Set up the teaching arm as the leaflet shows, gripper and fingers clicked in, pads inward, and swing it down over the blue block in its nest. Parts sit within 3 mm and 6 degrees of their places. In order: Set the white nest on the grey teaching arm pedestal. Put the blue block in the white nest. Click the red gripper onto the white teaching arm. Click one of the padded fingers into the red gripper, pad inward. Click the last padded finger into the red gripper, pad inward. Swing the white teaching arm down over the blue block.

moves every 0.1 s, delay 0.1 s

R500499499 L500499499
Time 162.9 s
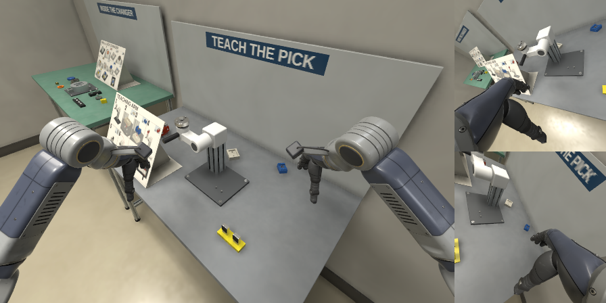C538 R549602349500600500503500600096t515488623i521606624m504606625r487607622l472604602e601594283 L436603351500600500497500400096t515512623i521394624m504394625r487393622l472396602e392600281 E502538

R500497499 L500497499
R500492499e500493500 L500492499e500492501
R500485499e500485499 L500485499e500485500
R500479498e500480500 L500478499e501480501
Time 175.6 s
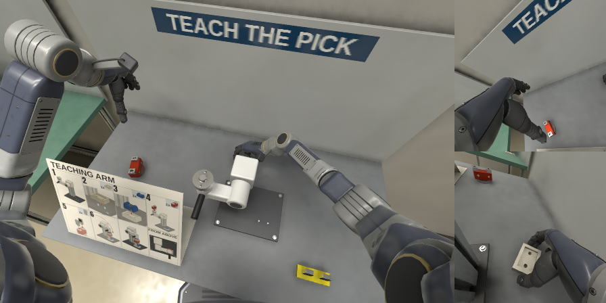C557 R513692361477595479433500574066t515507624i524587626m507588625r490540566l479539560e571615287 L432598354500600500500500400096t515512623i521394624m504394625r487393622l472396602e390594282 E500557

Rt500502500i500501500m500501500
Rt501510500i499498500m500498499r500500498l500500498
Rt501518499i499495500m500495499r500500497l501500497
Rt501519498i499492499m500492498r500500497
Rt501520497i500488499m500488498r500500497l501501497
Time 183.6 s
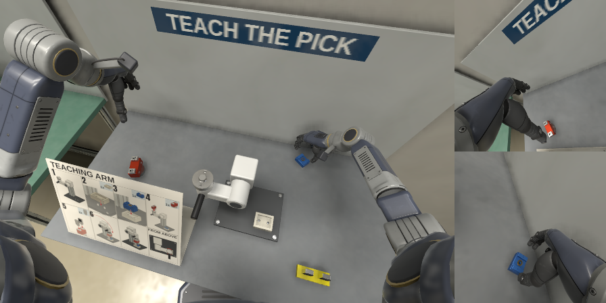C557 R575680367500600500444500583064t515507624i524587625m506587625r490540566l478539560e591613271 L432597354500600500500500400096t515512623i521394624m504394625r487393622l472396602e390594282 E500557

hold
R500506498
R501513498
R501519498
R500521498
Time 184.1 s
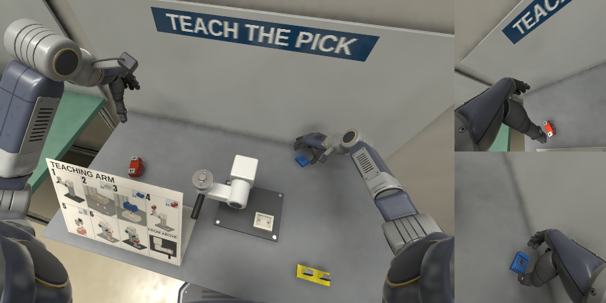C557 R575684366500600500444500583064t515507624i524587625m506587625r490540566l478539560e590613272 L432597354500600500500500400096t515512623i521394624m504394625r487393622l472396602e390594282 E500557

R500516498
R500509499
R500504499
hold
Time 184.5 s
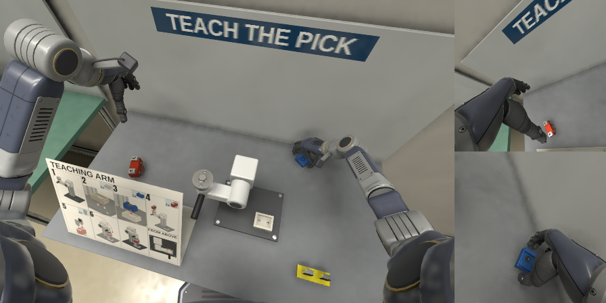C557 R575690366500600500444500583064t515507624i524587625m506587625r490540566l478539560e588614273 L432597354500600500500500400096t515512623i521394624m504394625r487393622l472396602e390594282 E500557

hold
hold
Rt500508500i500491500m500492500
Rt500512500i500488500m500488500
Rt500512500i500488500m500488500
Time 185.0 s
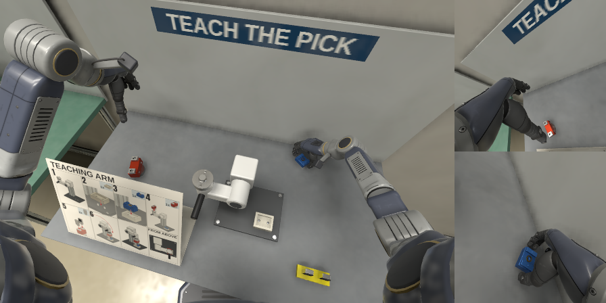C557 R575691366500600500444500583057t515511625i524582625m506583625r490540566l478539560e587614273 L432597354500600500500500400096t515512623i521394624m504394625r487393622l472396602e390594282 E500557

Rt500502500i500499500m500497500
Rt500504499i500499499m500500499r500500499l501500499
Rt501512498i499495499m500496498r500500497l501500497
Rt501519497i499491499m500492498
Rt501517497r500500497
Rt501519496i499488498m500489498r500500497l501500498
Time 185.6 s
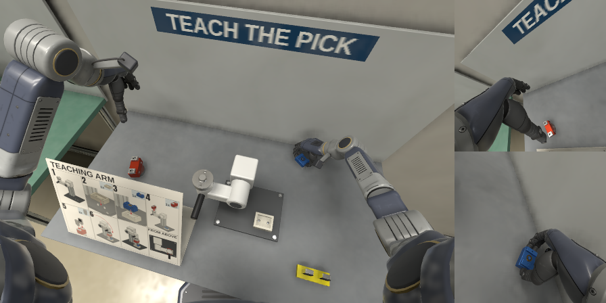C557 R575691366500600500444500583043t515518624i523577625m506577625r490540564l479539557e587614273 L432597354500600500500500400096t515512623i521394624m504394625r487393622l472396602e390594282 E500557

Rl501500498
Rr500500497l500500498
Rt501520496r500500497l500500498
hold
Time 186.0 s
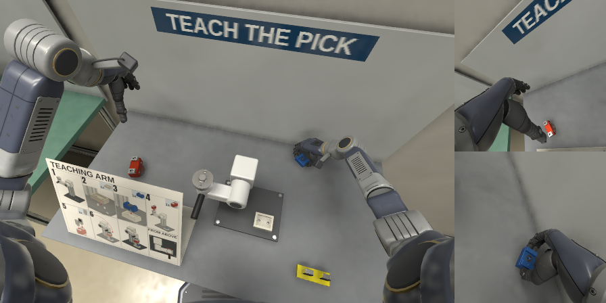C557 R575691366500600500444500583043t515518624i524576625m506576625r490540560l479539554e587614273 L432597354500600500500500400096t515512623i521394624m504394625r487393622l472396602e390594282 E500557

R500495499r500501497l500501498
R500489499
R499487498
R497488496t502520496r500501499l500501499
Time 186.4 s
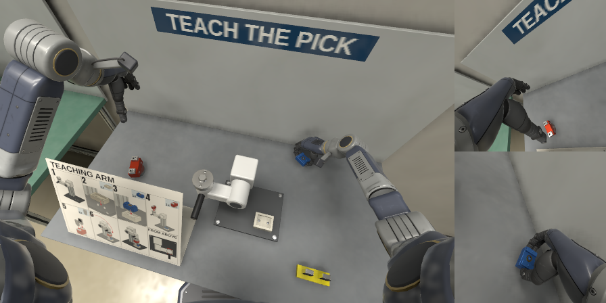C557 R575688366500600500444500583043t515518624i524576625m506576625r490541557l479540552e589614272 L432597354500600500500500400096t515512623i521394624m504394625r487393622l472396602e390594282 E500557

R493489490500497500500
R488489482500494500500e504503485
R481489473500492500500r499501499l500501499e503506478
R475489465500490500500e498510472
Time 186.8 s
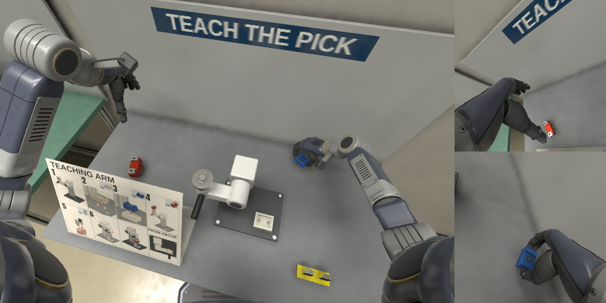C557 R570683358500600500438500579043t515518624i524575625m506576625r490542557l478541551e590616264 L432597354500600500500500400096t515512623i521394624m504394625r487393622l472396602e390594282 E500557

R471489460500488500500e493511470
R470490458499487501500e490511470
R469491457499487501500e488511471
R469492457499487500500e486510471
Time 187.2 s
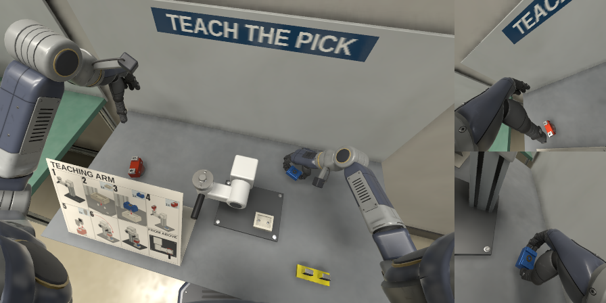C557 R558679343500600500426500568043t515518624i524575625m506576625r490542556l478542551e587620253 L432598354500600500500500400096t515512623i521394624m504394625r487393622l472396602e390594282 E500557

R470493457499486500500e485508473
R470495457499486500500e487505474
R469497458499486500500e501497477
R469499458499486500500e523486484
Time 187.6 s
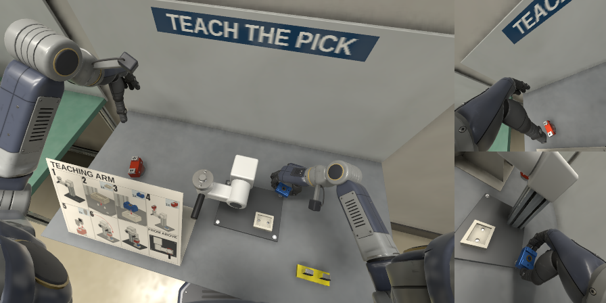C557 R543676323501600500413500549043t515518624i524575625m506576625r490542556l478542551e581624237 L432598354500600500500500400096t515512623i521394624m504394625r487393622l472396602e390594282 E500557

R471503458499486501500e537478493
R473506460499486501500e539475503
R477507466499488500500e532478510
R483507474499491500500e522484512
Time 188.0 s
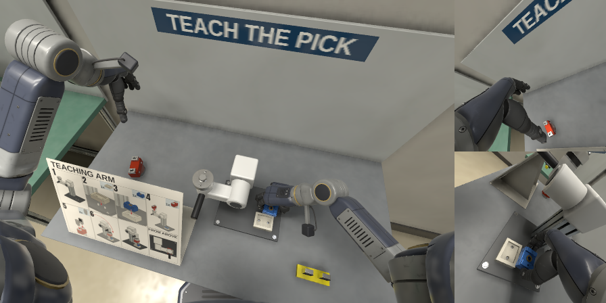C557 R531679306501600500405501530043t515518624i524575625m506576625r490542556l478542551e596614237 L432598354500600500500500400096t515512623i521394624m504394625r487393622l472396602e390594283 E500557

R489506484499494501500e513491510
R495505492e505497505
R499503496
hold
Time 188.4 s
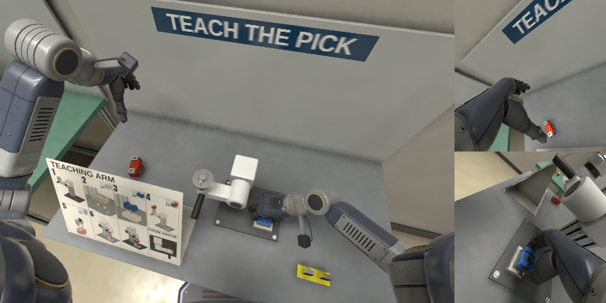C557 R528681302500600499403500525043t515518624i524575625m506576625r490542556l478542551e600611239 L432597354500600500500500400096t515512623i521394624m504394625r487393622l472396602e390594282 E500557

hold
hold
R500501500501500500500
R500503499e503497504
R501504498501500499500e505495506
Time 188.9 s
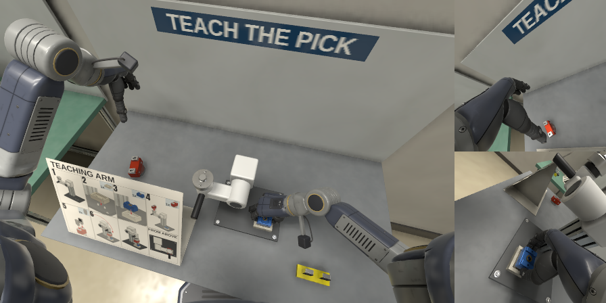C557 R528681302500600499403500525043t515518624i524575625m506576625r490542556l478542551e599611239 L432597354500600500500500400096t515512623i521394624m504394625r487393622l472396602e390594283 E500557

R501505499e505496507
R500504499e503497507
R500503499
R500503499
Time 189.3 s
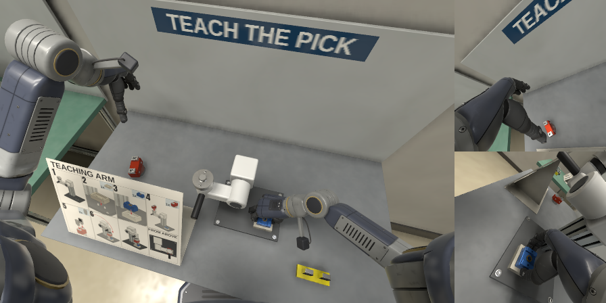C557 R528683302501600500403501525043t515518624i524575625m506576625r490542556l478542551e602610242 L432598354500600500500500400096t515512623i521394624m504394625r487393622l472396602e390594282 E500557

R500504499
R500503499
hold
R500501499
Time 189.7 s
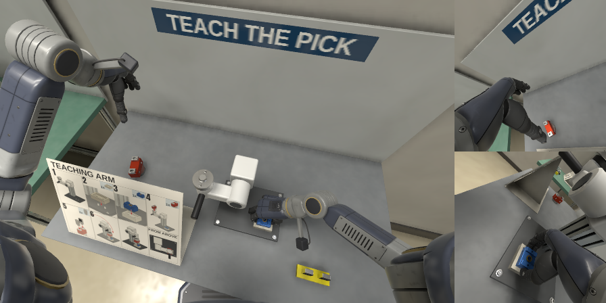C557 R528685302501600500403500525043t515518624i524575625m506575625r490542556l478542551e601610242 L432598354500600500500500400096t515512623i521394624m504394625r487393622l472396602e390594282 E500557

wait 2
R500500499t501513498i500494500m499494499
R500499499t500502500i500499500m500499500
Rt500499500i500501500m500501500
R500499499t500498500i500502500m500502500
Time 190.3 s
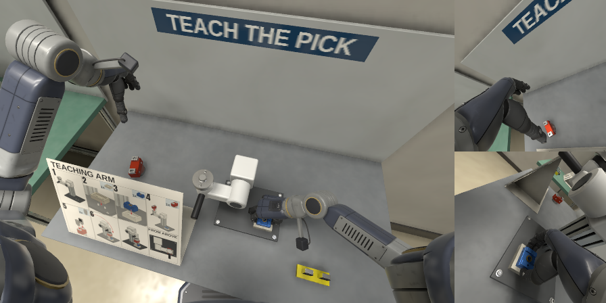C557 R528685302501600500403500525045t515516625i524576625m506576625r490542556l478542551e601610242 L432598354500600500500500400096t515512623i521394624m504394625r487393622l472396602e390594282 E500557

R500498499t500497500i500504500m500504500
Rt500494500i500506500m500506500r500499501l500499501
Rt500493500i500507500m500507500r501497503l500500503
Rt500495500r500499506l500499504
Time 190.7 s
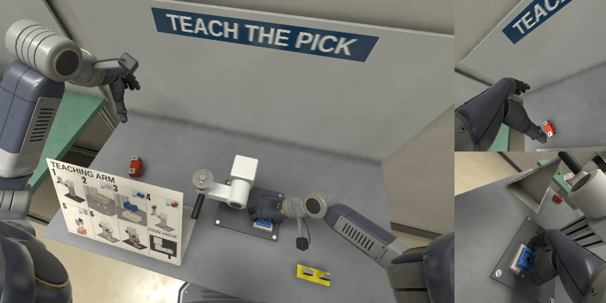C557 R528684302501600500403501525057t515510625i524582625m506582625r490541557l478541552e601610242 L432598354500600500500500400096t515512623i521394624m504394625r487393622l472396602e390594282 E500557

Rt500498500r500499505l501498506
Rr500500504
R500498499l501499502
R500493499r500500502l500500502
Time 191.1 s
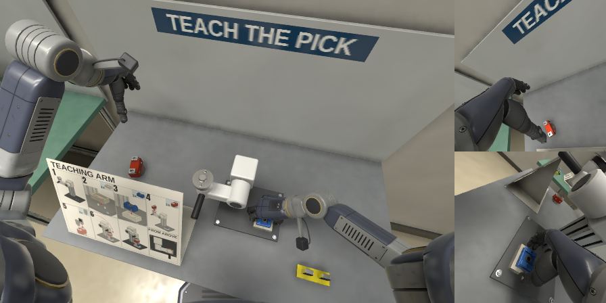C557 R528684302501600500403501525061t515508625i524584625m506585625r490540563l478540558e601610242 L432598354500600500500500400096t515512623i521394624m504394625r487393622l472396602e390594282 E500557

R501489499r500500502
R501489501r500500502
R502489503500501500500r500500502
R504487509500504500500l501499501
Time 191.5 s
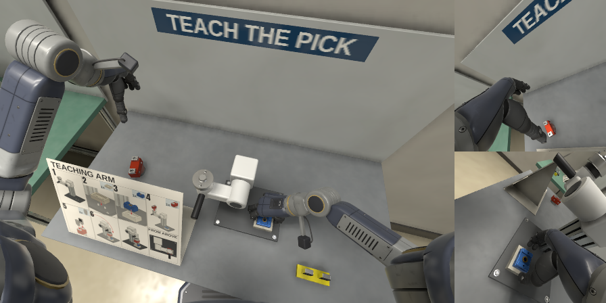C557 R528679302501600500403501526061t515508625i524584625m506585625r490540565l478540559e603608242 L432598354500600500500500400096t515512623i521394624m504394625r487393622l472396602e390594282 E500557

R509485516500508500500
R515483524500511500500
R519482530500513500500
R521485535500515500500
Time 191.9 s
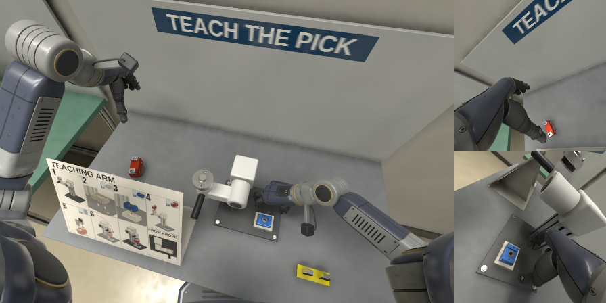C557 R533673311501600500408501538061t515508625i524584625m506585625r490540566l479539560e603608242 L432598354500600500500500400096t515512623i521394624m504394625r487393622l472396602e390594282 E500557

R522487539500516500500
R520487540500516500500
R516487540501516500500
R512489536501514500500
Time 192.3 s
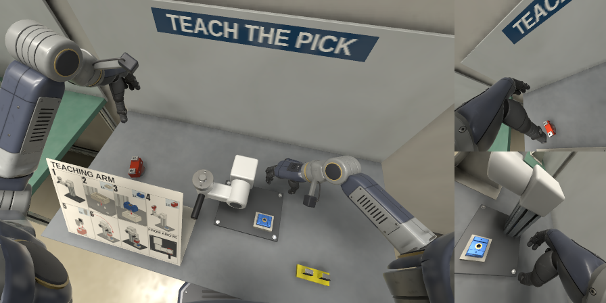C557 R543667331500600499421501562061t515508625i524584625m506585625r490540566l479539560e601610249 L432598354500600500500500400096t515512623i521394624m504394625r487393622l472396602e390594282 E500557

R509490529501511500500
R506493520501508500500
R503495513501505500500
R501497506
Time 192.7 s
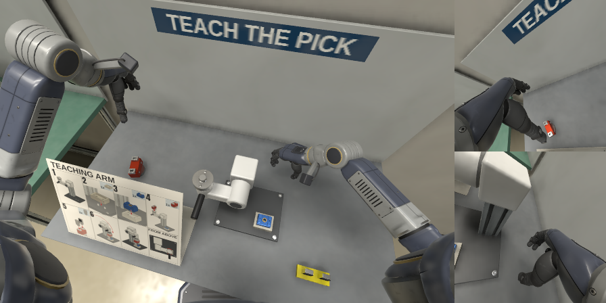C557 R546663341500600500430500571061t515508625i524584625m506585625r490540566l479539560e600610255 L432598354500600500500500400096t515512623i521394624m504394625r487393622l472396602e390594282 E500557

hold
R500500499500500500500
hold
B500501499
B497506492
B493517480
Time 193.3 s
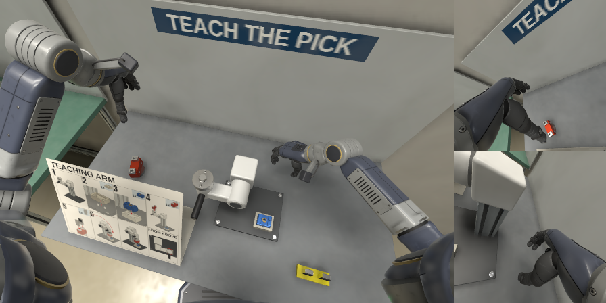C557 R546663342500600500430500572061t515508625i524584625m506585625r490540566l479539560e599610254 L432598354500600500500500400096t515512623i521394624m504394625r487393622l472396602e390594282 E500557

B490529465
B486540453
B483548443
B482554436
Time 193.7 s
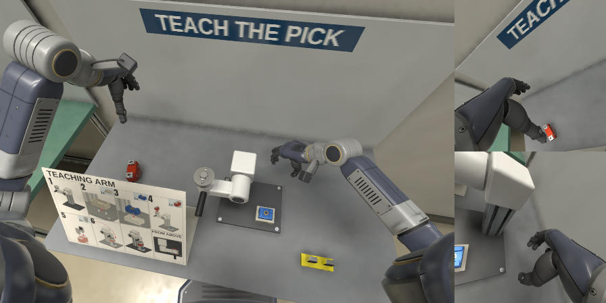C557 R545663341500600500430500572061t515508625i524584625m506585625r490540566l479539560e596610251 L432598353500600500500500400096t515512623i521394624m504394625r487393622l472396602e387594283 E500557

B482558432
B481559431
B482556433
B483551439
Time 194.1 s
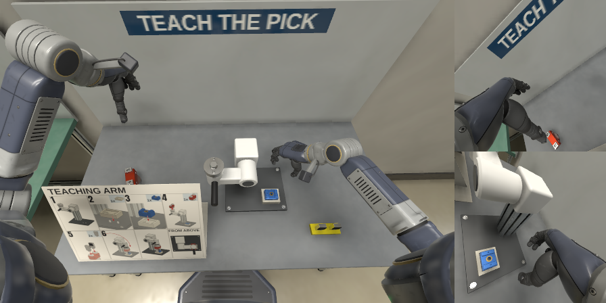C557 R546663342500600500430500572061t515508625i524584625m506585625r490540566l479539560e598610252 L432598354500600500500500400096t515512623i521394624m504394625r487393622l472396602e389594284 E500557

B485543448
B488534459
B492523473
B496511487
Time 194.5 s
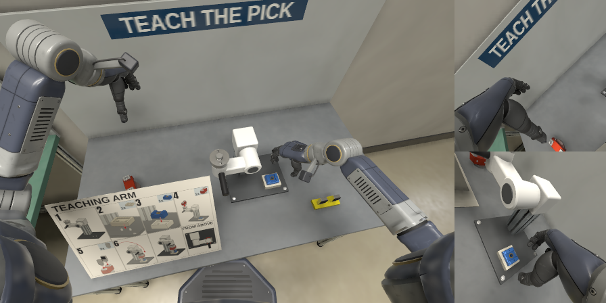C557 R547663342500600500430500572061t515508625i524584625m506585625r490540566l479539560e600610255 L433598354500600500500500400096t515512623i521394624m504394625r487393622l472396602e391594284 E500557

hold
hold
hold
hold
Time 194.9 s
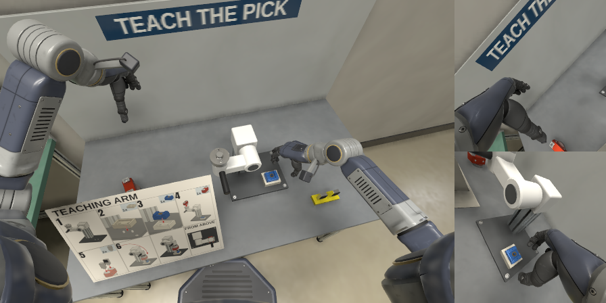C557 R546664342500600500430500572061t515508625i524584625m506585625r490540566l479539560e600610255 L433598354500600499500499400096t515512623i521394624m504394625r487393622l472396602e390594282 E500557

hold
hold
hold
hold
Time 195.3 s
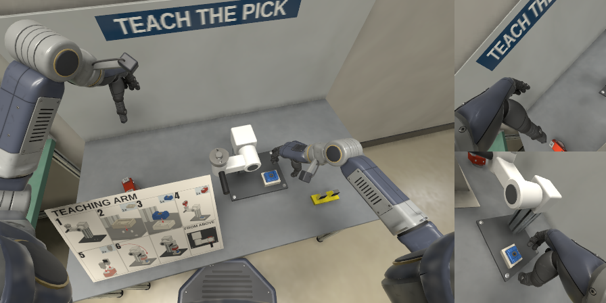C557 R546663342500600500430500572061t515508625i524584625m506585625r490540566l479539560e600610255 L432598354500600500500500400096t515512623i521394624m504394625r487393622l472396602e390594282 E500557

hold
hold
hold
Li501500500r500513502l500503502
